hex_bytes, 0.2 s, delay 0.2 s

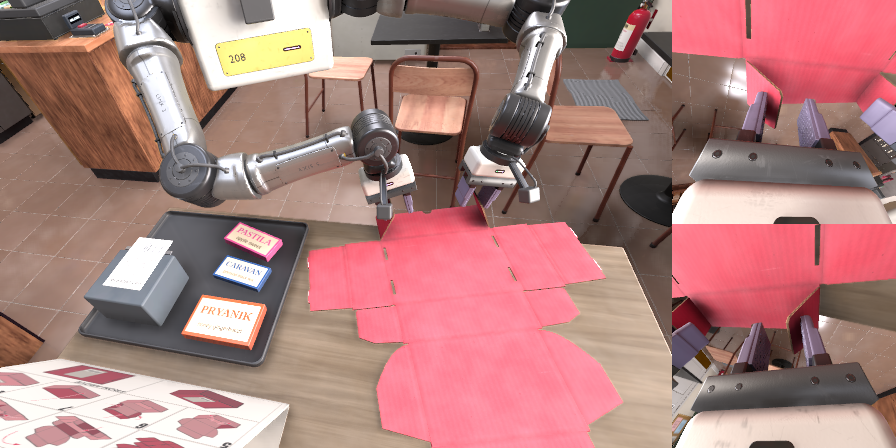R 80 497 513, 25 97 1, -97 25 -8, 40. L 239 497 527, -25 97 -2, -97 -25 -8, 40. Camera 1434, -6 72 69, 100 8 0

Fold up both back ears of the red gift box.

9A28487FC7B67FF80392699E7BF7FE8588117FE93C
